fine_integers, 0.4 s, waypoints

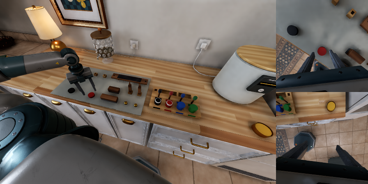R 370 -424 1227, 0 0 -100, 0 -100 0, 128. L 344 559 975, 0 0 -100, 86 -50 0, 64. Base. Head 30 50. Camera 119 39 1504, 56 32 -77, 50 -87 0
36965,-42411,122661,-31411,2,32,12800,34378,55915,97465,27248,15636,14,6447,0,0,0,5228,8702

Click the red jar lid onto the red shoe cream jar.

36985,-42405,122658,-31407,2,17,12800,34274,55854,93653,27247,15660,-50,6447,-4,1,-4,5224,8702
